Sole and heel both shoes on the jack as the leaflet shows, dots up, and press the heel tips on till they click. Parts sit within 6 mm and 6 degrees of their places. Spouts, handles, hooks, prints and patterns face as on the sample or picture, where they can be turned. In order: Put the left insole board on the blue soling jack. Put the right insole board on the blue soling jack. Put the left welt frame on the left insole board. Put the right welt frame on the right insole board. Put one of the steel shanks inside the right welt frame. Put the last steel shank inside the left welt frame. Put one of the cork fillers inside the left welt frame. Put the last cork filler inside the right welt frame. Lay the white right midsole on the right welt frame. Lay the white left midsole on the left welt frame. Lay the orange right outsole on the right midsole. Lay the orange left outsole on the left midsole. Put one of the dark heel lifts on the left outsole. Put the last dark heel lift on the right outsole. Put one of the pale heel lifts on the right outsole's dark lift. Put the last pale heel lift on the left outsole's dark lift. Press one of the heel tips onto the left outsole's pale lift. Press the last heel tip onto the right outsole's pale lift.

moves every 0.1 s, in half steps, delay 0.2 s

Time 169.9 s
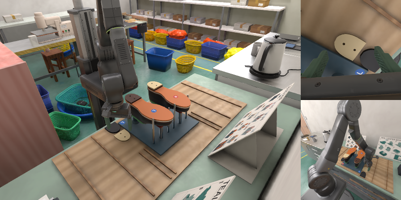C534 R462647408500600501401500513088e461507452

R501498502
hold
hold
hold
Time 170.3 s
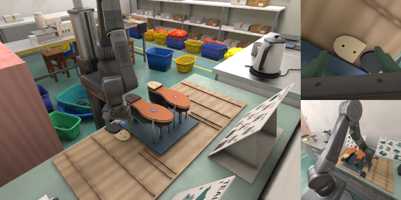C534 R462648408500600501401500513088e461508452

R500496504
hold
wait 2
R499520503
R500540504499500498500
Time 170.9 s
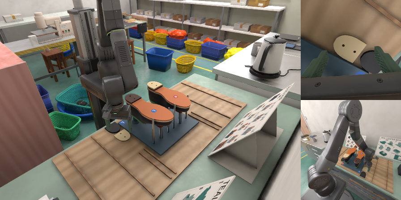C534 R462648409500600501401500513088e461507452

R500548504
R499544503
R501530502
R501514502
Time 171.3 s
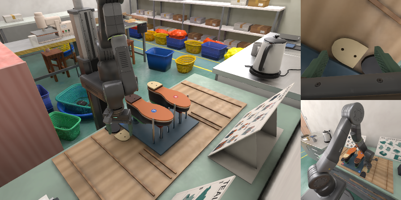C534 R462656409501600501401501513088e463513446

hold
hold
hold
R499498503500500500497
